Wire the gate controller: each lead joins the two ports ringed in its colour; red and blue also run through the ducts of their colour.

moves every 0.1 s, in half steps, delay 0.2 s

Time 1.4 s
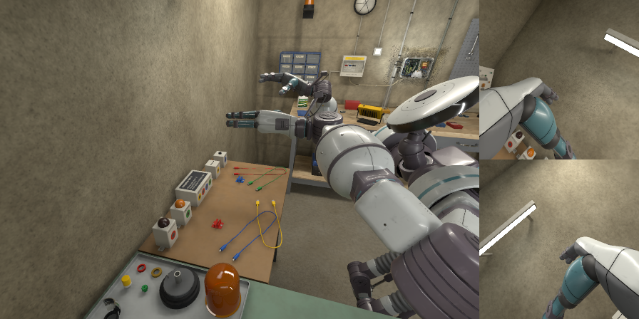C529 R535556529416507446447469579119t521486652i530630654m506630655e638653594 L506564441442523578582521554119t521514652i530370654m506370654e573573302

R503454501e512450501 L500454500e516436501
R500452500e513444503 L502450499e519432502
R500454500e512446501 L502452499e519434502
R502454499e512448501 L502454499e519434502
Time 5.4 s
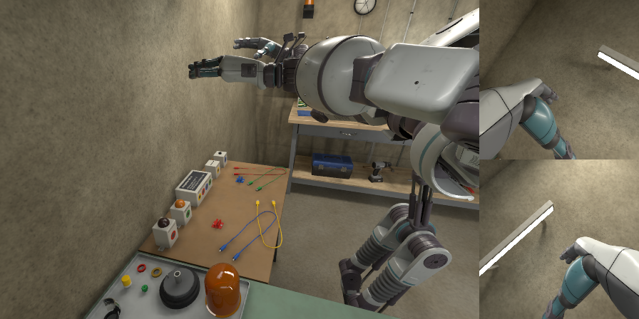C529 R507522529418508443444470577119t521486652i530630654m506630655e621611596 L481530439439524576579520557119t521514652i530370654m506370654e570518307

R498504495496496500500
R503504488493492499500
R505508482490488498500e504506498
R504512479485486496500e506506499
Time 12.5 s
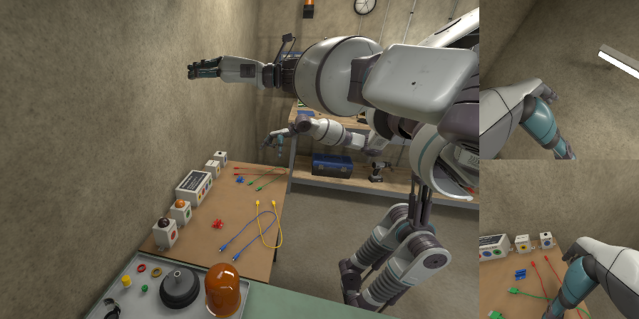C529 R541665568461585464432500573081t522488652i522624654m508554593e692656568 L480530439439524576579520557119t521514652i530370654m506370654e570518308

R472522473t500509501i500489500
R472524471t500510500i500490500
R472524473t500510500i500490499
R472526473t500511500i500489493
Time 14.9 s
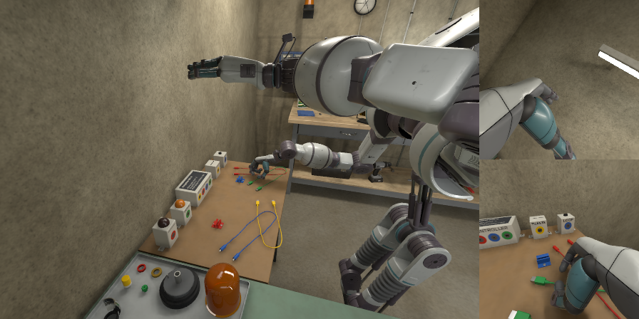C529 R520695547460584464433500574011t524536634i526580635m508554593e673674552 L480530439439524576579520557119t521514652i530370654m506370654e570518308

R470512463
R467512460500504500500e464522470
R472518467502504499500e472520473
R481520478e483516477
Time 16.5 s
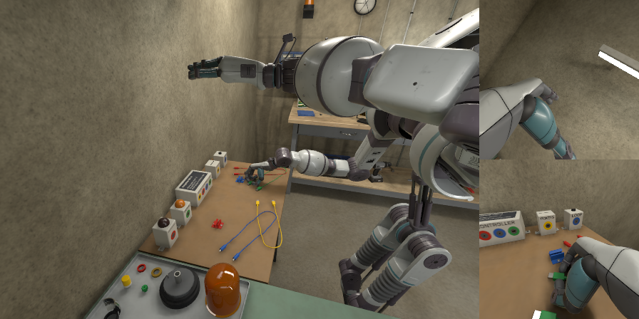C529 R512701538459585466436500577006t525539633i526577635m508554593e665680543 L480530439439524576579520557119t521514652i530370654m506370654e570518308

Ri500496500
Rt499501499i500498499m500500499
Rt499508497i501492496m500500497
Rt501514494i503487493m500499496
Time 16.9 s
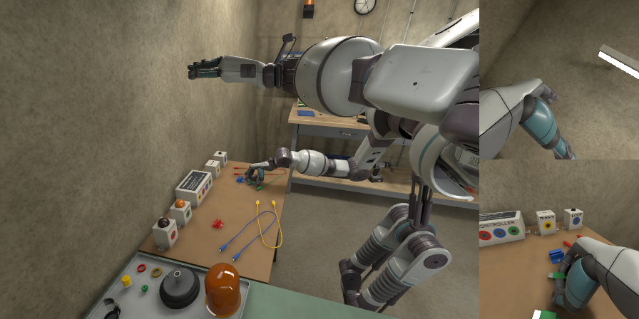C529 R512701538459585466436500577004t526540633i527573635m508554593e665680543 L480530439439524576579520557119t521514652i530370654m506370654e570518308

Rt501516494i503486493m500500496
Rt501517493i503485492m500500496
R498506501m500500496
R498494501t500516493i500484492m500500496
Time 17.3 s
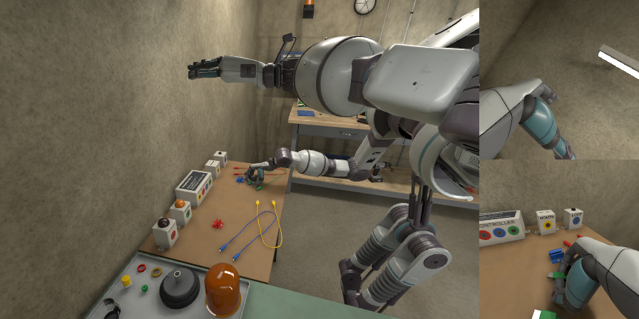C529 R512701538460585466436500577001t526541632i530572634m508554588e665680543 L480530439439524576579520557119t521514652i530370654m506370654e570518308

R496478502500502500500m500500496
R493458499501508502500t501514494i501485492m501500496
R491446495501514502500t501510495i502489494m501500496
R485448487502524499500t501507497i501492496m500500496
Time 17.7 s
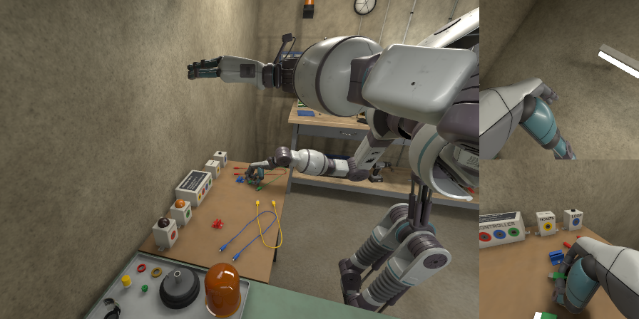C529 R511697538459585467438500578001t525542633i527573635m509554583e664681543 L480530440439524576579520557119t521514652i530370654m506370654e570518308

R478456479502532499500t501506497m500501497
R466466474502538499500t502509496i502491495e426528428
R456476471502540499500t501510495i502489494m500502499e417524423
R448484468500540500500t502512495i503488493m500501500e410520418
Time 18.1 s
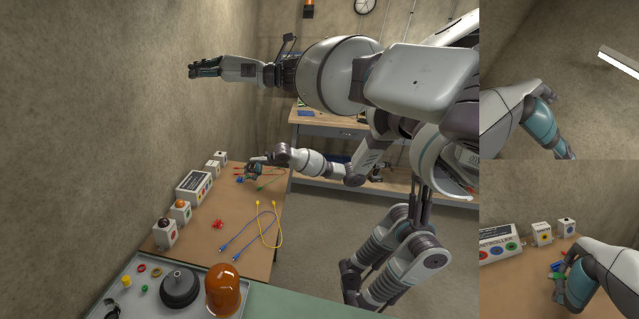C529 R507687535453585476455500589002t525541633i527572635m509555579e653686532 L480530439439524576579520557119t521514652i530370654m506370654e570518308

R446492463499540498500t502514494i503486492e407514415
R441500463502540499500t502516493i503485491e407504430
R437504463502538499500i502484490e405490464
R434512466502538499500t502516492e405478493
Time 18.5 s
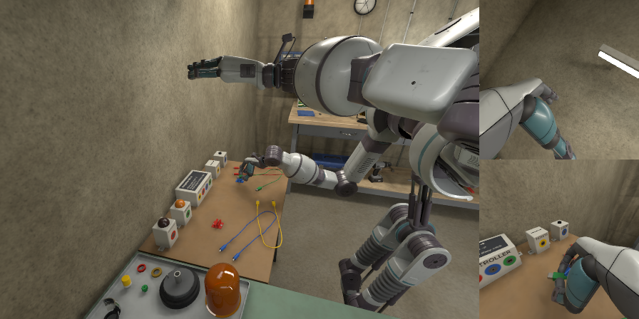C529 R496685529448585490481501598002t525541633i528572635m509556578e635688516 L480530439439524576579520557119t521514652i530370654m506370654e570518308

R434516471502540499500e401470505
R435518477502540499500e402466496
R439522482502538499500e406472468
R443522486500536500500e416476446
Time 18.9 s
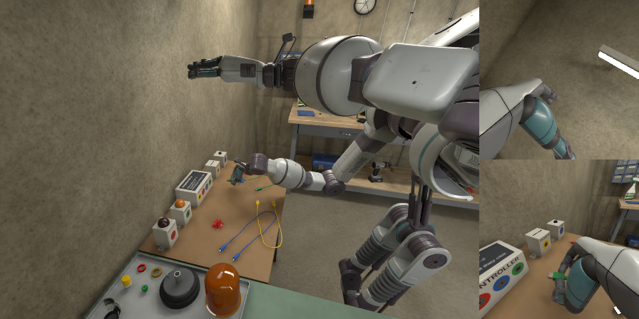C529 R483688524447585505509500600002t525541633i527572635m509556578e615683515 L480530440439524576579520557119t521514652i530370654m506370654e570518308

R449522490500534500500e426476443
R461514496500526500500
R476512500502518499500
R490508502500510500500t502515493i503485491
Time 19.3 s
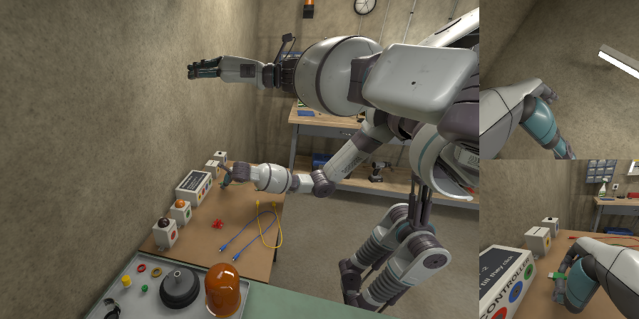C529 R471691522450585518533500594002t525541633i527572635m509556579e600678505 L480530439439524576579520557119t521514652i530370654m506370654e570518308

R496502502500504500500t502511496i502489494m500500499
Rt501506497i501493496
hold
hold
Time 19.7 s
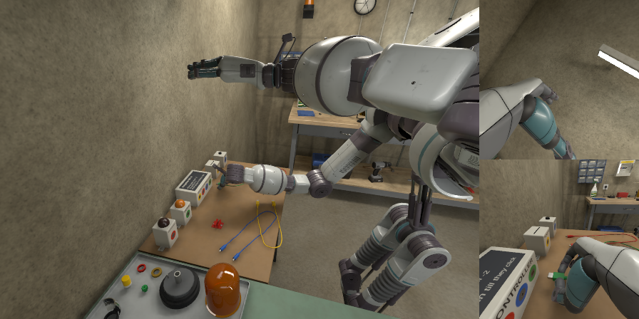C529 R471692522451585519536500593002t525541633i527572635m509556578e598677503 L480530440439524576579520557119t521514652i530370654m506370654e570518308

Rm500500501
hold
R498500501
R486496504
R474494505500498500500
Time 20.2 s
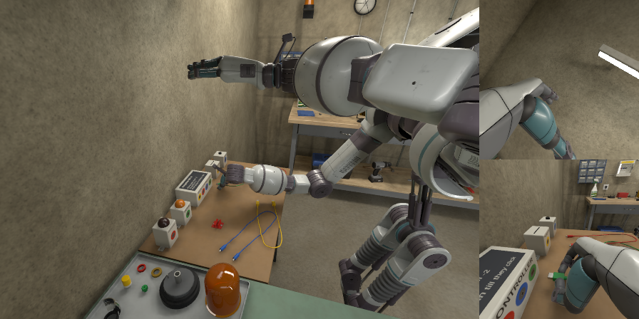C529 R470692522451585519536500593003t525541632i527572635m509556579e598677503 L480530439439524576579520557119t521514652i530370654m506370654e570518308

R468492506
R470494507
R480494505
hold
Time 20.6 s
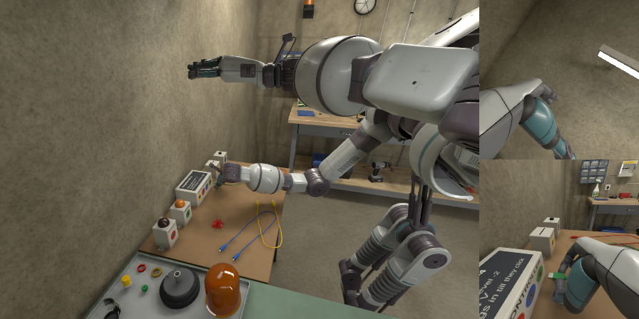C529 R465691524451585519535500594003t525541632i527572635m509556579e593674503 L480530439439524576579520557119t521514652i530370654m506370654e570518308

hold
hold
hold
hold
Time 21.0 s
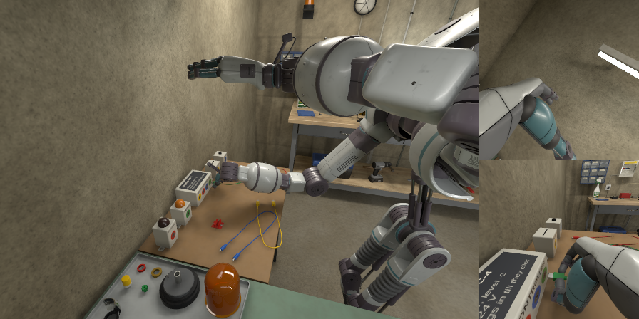C529 R464690524451585519535500594003t525541632i527572635m509556579e592674502 L480530439439524576579520557119t521514652i530370654m506370654e570518308

R492502501
R486500504503498501500
R485500505
R488502503500500500500
R488500503
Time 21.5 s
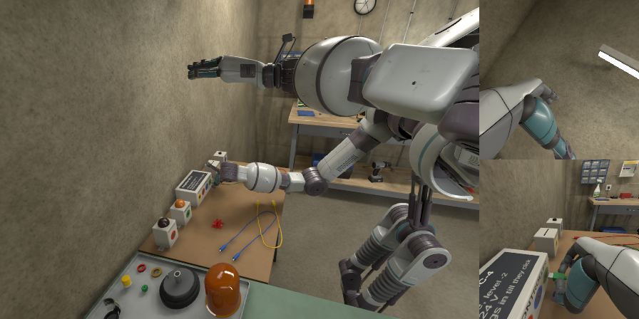C529 R462690524450585520534498594003t525541632i527572635m509556579e591673503 L480530439439524576579520557119t521514652i530370654m506370654e570518308

R490498502
R492500501t502509497i501491495
Rt503510497i502489495
Rt503512496i502488494
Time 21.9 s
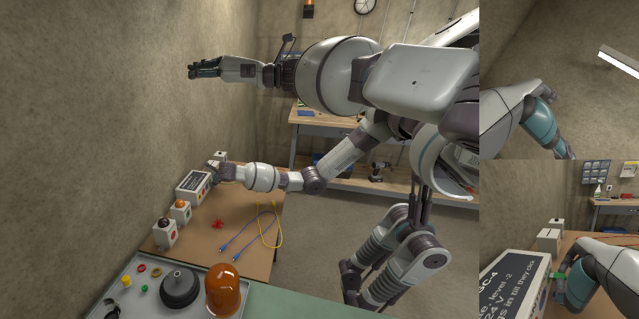C529 R460690525450585519535499594003t524541632i527573635m509556579e589672502 L480530439439524576579520557119t521514652i530370654m506370654e570518308

Rt504514495i503486493
Rt503516493i503484491
R493502503
R489502505t504516493
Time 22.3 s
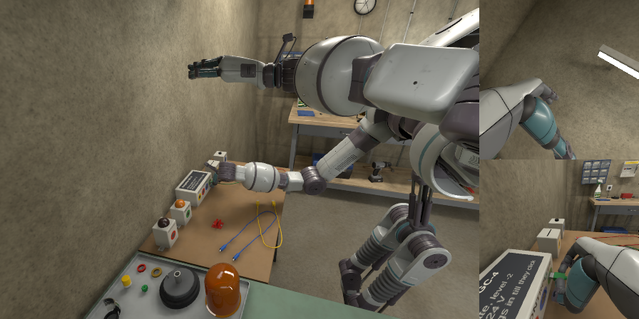C529 R460690525450585519535499594002t525542633i527573635m509556579e589672502 L480530439439524576579520557119t521514652i530370654m506370654e570518308

R489502505
hold
hold
hold
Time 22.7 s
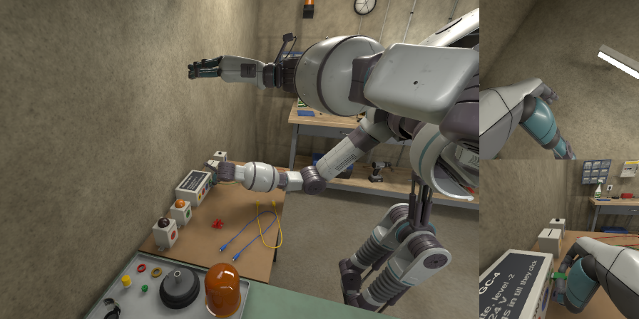C529 R460690525450585519535499594002t524542633i527573635m509556579e589671502 L480530439439524576579520557119t521514652i530370654m506370654e570518308

R488502503t505522489i505478486
R483502506t505524487i505476484
R478502505t506525487i506475484
R478502505t504526486
R485502505
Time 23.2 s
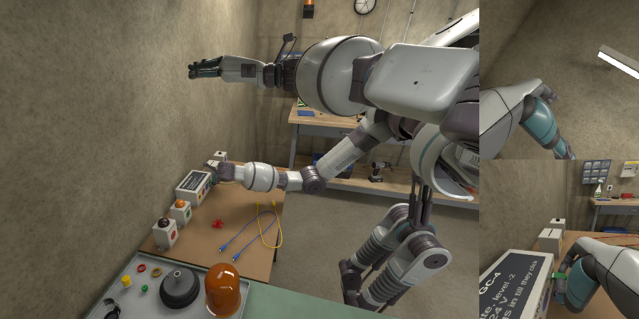C529 R458690525450585519535499594002t524542632i527573635m509556579e587671502 L480530439439524576579520557119t521514652i530370654m506370654e570518308

hold
hold
R495500502
R498500501t504519491i504479488
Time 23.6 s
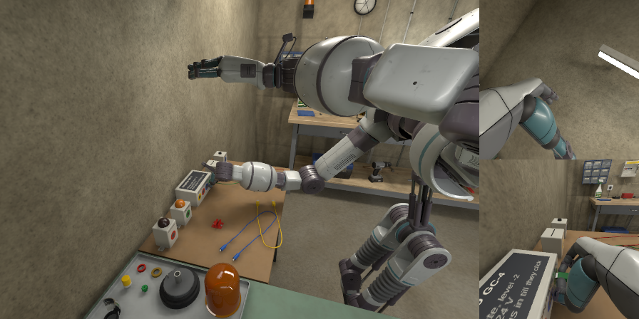C529 R457691526450585519535499594001t523543632i527573636m509556579e587670502 L480530439439524576579520557119t521514652i530370654m506370654e570518308

Rt501506497i501492496
Rt500499500i499500500
Ri499501500
Rt501499500i500501500
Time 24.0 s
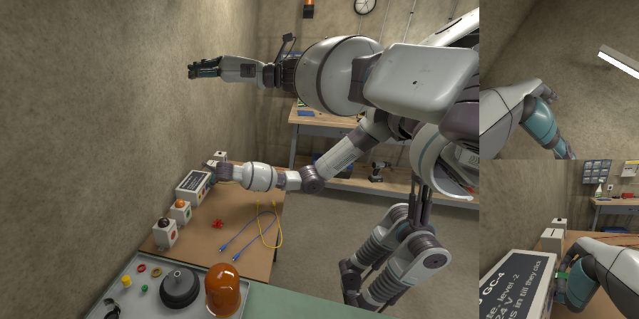C529 R457691526450585519535499594001t522543632i527573636m509556579e587670502 L480530439439524576579520557119t521514652i530370654m506370654e570518308

Rt501499500i500501500
Rt501497500i500503500
Rt500496500i500503500
Rt500497500i500503499
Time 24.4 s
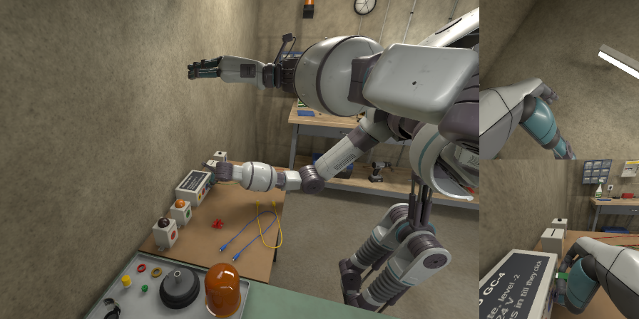C529 R457691526450585519535499594004t523541632i526575636m509556579e587670502 L480530439439524576579520557119t521514652i530370654m506370654e570518308

Rt500499500m500499506
R502500499m500498509
R514502496t501501501m500498509e512508508
R525504493m500500507
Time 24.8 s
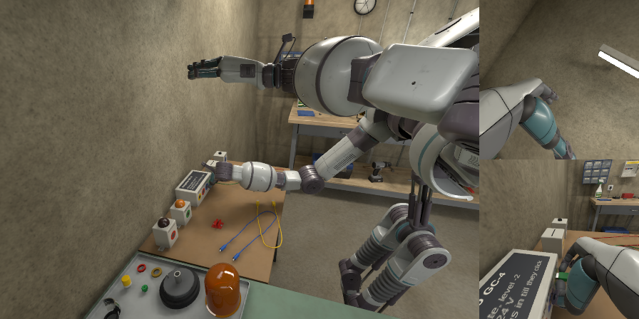C529 R457691526450585519535499594009t523538632i526579635m509555582e587670502 L480530439439524576579520557119t521514652i530370654m506370654e570518308

R534504493m500501505
R532502492m500501504
R520500495
R507502497
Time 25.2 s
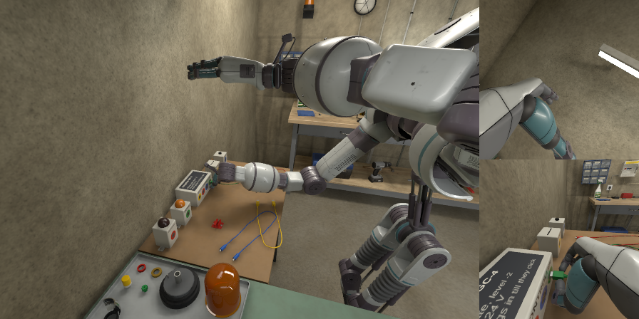C529 R462691525450585519535499594008t524538633i526579635m509554591e592674503 L480530439439524576580520557119t521514652i530370654m506370654e570518308

hold
Rt500501500i500498500
Rt500504500i500495500
hold
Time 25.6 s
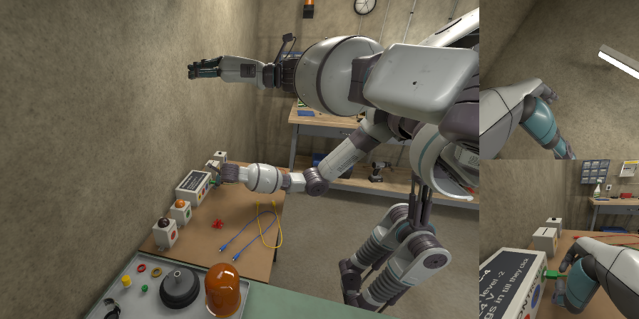C529 R464692524450585519535499594008t524539633i526579635m509555593e593674503 L480530439439524576579520557119t521514652i530370654m506370654e570518308

Rt500504500i500495500
Ri501495500
Rt500503500i500495500
Rt500503500i500500499
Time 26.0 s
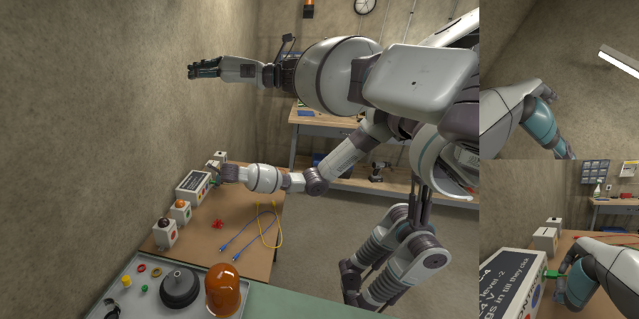C529 R464692524450585519535499594001t524543633i527573636m509555593e592674503 L480530439439524576579520557119t521514652i530370654m506370654e570518308

Rt501503498i501495497
Rt502513492i503486491m500500497
Rt504522487i505477486m500499496
Rt504525484i505475483
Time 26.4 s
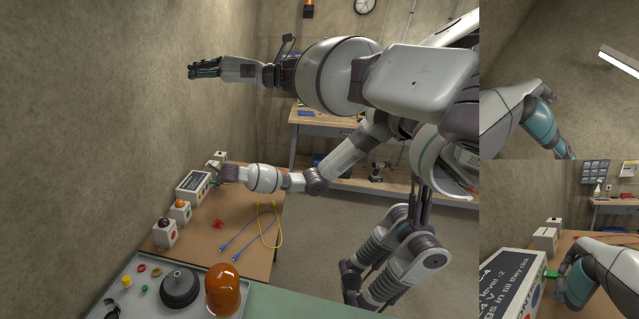C529 R464692524450585519535499594000t524544634i527572635m509555593e593674503 L480530439439524576579520557119t521514652i530370654m506370654e570518308

Rt505526484i506474483m500500496
Rm500500496
Rt504526484m500500496
Rm500500496
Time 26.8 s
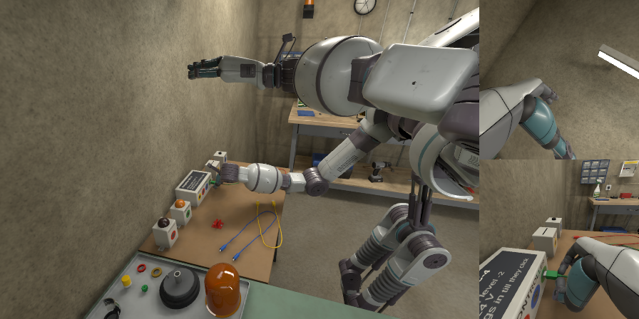C529 R464692524450585519535499594000t524544634i527571636m509554587e593674503 L480530439439524576579520557119t521514652i530370654m506370654e570518308

hold
Rm500500496
R497500499
R491500500m500501497
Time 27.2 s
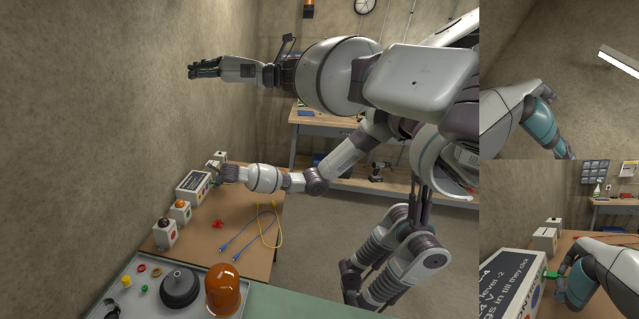C529 R464691524450585519535499594000t524544634i527571636m509554583e593674503 L480530439439524576579520557119t521514652i530370654m506370654e570518308

R483498501
R477498502
R471498504
R476502504
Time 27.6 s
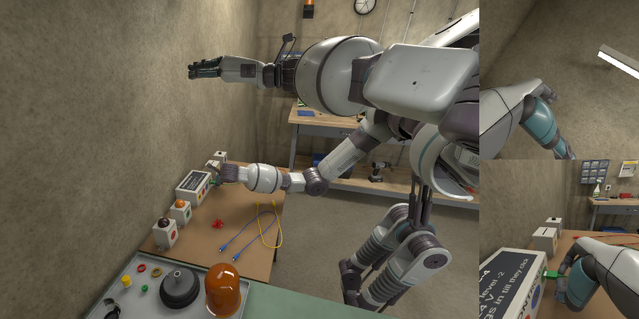C529 R463691524451585519535499594000t522544634i527572637m509555579e591673502 L481530439439524576579520557119t521514652i530370654m506370654e570518308

R479502503
hold
hold
hold
